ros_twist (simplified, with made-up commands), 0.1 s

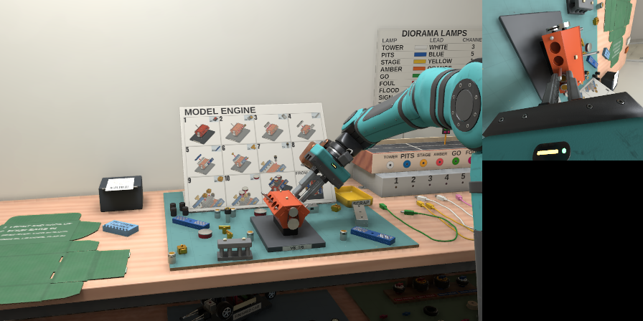R 683 313 104, -24 67 -71, -24 67 71, 15. Camera -433 289 473, 96 15 -24, 15 -99 -1

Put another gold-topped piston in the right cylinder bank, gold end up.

twist: {linear: {x: 0.000, y: 0.000, z: 0.000}, angular: {x: 0.00, y: 0.00, z: 0.00}}
gripper: {position: 0.026}
